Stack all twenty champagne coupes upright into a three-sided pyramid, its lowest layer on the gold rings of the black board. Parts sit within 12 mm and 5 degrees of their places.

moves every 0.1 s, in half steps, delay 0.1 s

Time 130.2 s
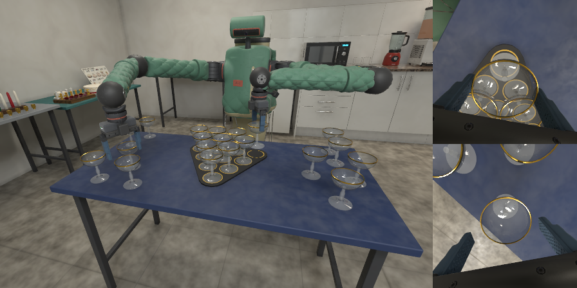C524 R414590430500600500570500571102e397521556 L547588486500600500517500401091e672538494

hold
R501512504 L501510504
R502526506 L501526504
R502538506 L501538504
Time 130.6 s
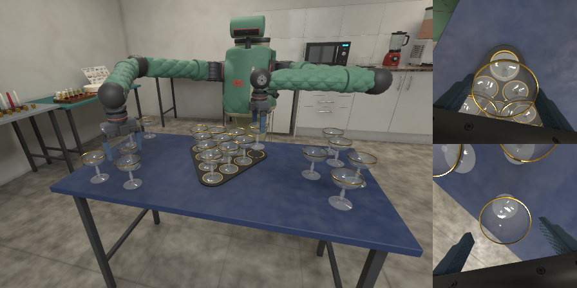C524 R415591430500600500570500571102e397521556 L547590486501600500517500401091e672539494

R501540504 L499538502
R501534504 L501532502499500502500
R501520502 L501520502
R501508502 L501508502
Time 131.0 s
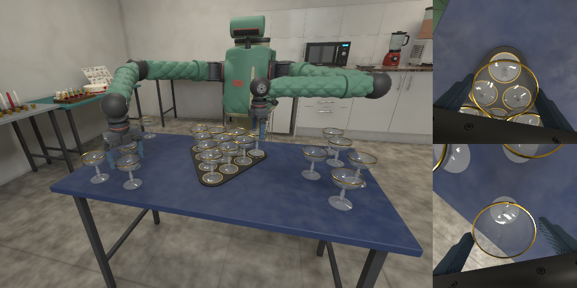C524 R415599430500600500570500571102e396525556 L547598486500600500517500401091e673543495

R501502502500498500485 L499504502500500500511
R501500502
R501500502 L501500502
hold
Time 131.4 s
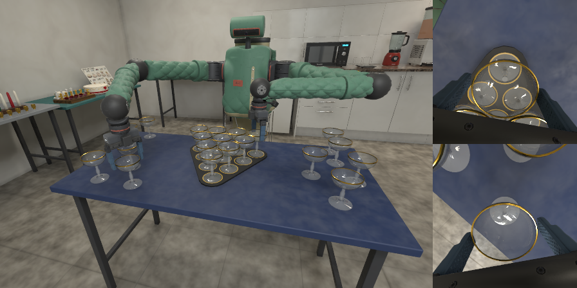C524 R415600430500600500569500572091e396526555 L547599486500600500517500401102e673544495

L501496502
R501488504 L501486502
R504476505498500501495 L501474502
R518454511 L505458503
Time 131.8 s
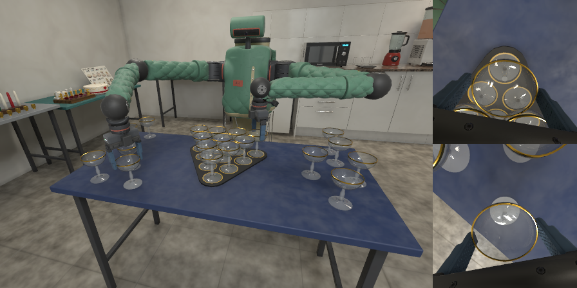C524 R415600431500600500569500572091e396526555 L547598486500600500517500401102e673544495

R535440521e507478496 L514448504e504476499
R557430531e506466500 L538450503500498500500
R572430540 L566462504500496500500
R579434544502498499500 L591476505500494500500
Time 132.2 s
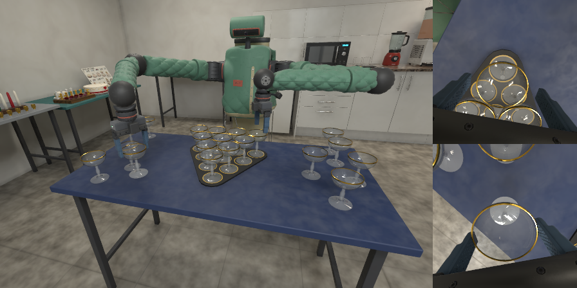C524 R423588435500600499569501572091e395519559 L552589486500600500518500402102e677539497

R582440545 L604488507500492500500
R584446546502496499500 L610496506500490500500
R585448548500496500500 L610498506500490500500e590504574
R585450548499496498500 L608500506499490498500e584500576
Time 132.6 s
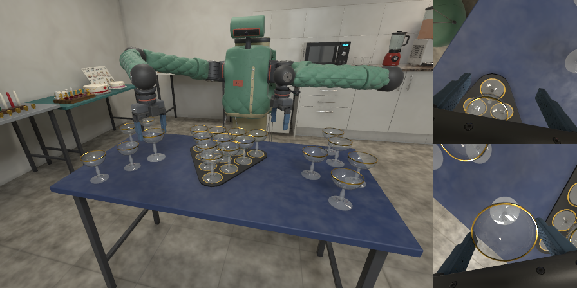C524 R441577445499600500568500574091e393512562 L574587487499600499524500403102e695540510

R587452548499496498500 L608502506501490498500
R589458549 L609504508501490498500
R589462549502496499500e519476488 L608504506500490500500
R590462553 L610506506500490500500
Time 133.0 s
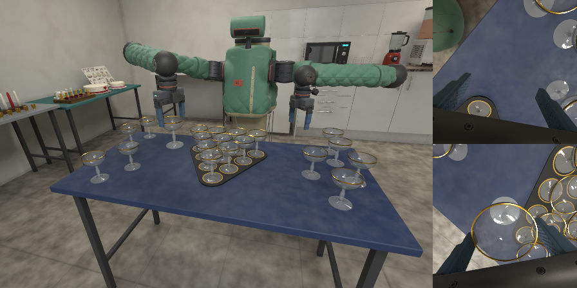C524 R459568454500600500566501575091e394506564 L597588488500600500531500405102e714540527

R590464553500496500500 L610504508500488500500
R590470553500496500500 L609504508499488498500
R590476551499494498500 L606502507499490498500
R582482547e527486478 L597502505499492498500
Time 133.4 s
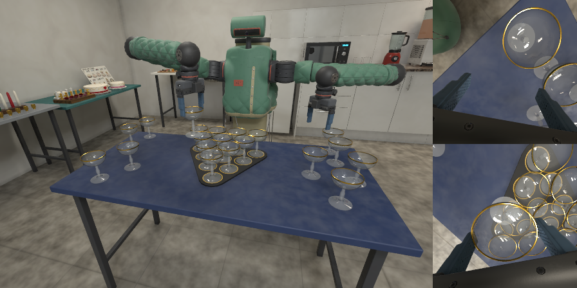C524 R478562465499600500564501577091e397500563 L620589489500600500538500408102e728541549

R568488541502496499500e525486480 L581500506500492500500
R551492531 L560498506500492500500
R530496518 L537496504
R513496509 L515496502499498498500
